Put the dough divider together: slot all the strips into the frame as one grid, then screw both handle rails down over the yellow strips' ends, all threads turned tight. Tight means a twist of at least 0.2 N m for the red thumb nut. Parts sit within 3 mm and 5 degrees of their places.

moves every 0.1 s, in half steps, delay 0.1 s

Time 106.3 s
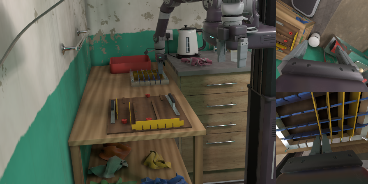C517 R530632766500600500493500600010e550512739 L576566519500600500541500409094e592452556

R487444458500488500500
R479468431500480500500
R472486410499472498500
R468496399499468498500
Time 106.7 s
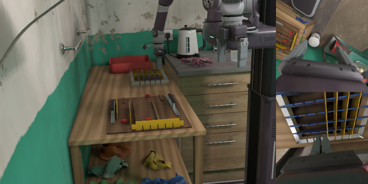C517 R527623756500600500482500598010e545502732 L576566519500600500541500409094e592452556

R466498393500468500500
R467500391498468501500
R469500394498468501500
R467498395498468501500
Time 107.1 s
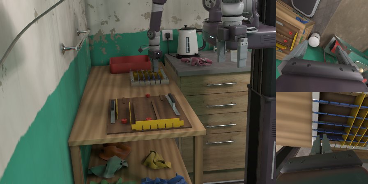C517 R519623733500600500459500591010e536499718 L576566519500600500541500409094e592452556

R467498395498468501500
R468500393498468501500
R466500393500468500500
R466498393500468500500
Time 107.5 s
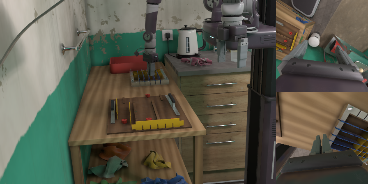C517 R513623714500600500441500581010e530499706 L576566519500600500541500409094e592452556

R468498393498468501500
R468500393498466501500
R467500395498468501500
R466498393498468501500
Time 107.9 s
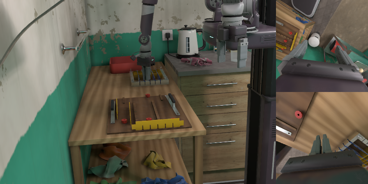C517 R505623691501600501423500564010e525499687 L576566519500600500541500409094e592452556

R466498393498468501500
R468498393498468501500
R468498393498468501500
R467500395498468501500
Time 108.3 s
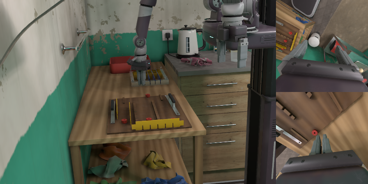C517 R498623669500600501410500544010e524501670 L576566519500600500541500409094e592452556

R467500395496468501500
R467498395496466501500
R467498397498466501500
R467498395498468501500
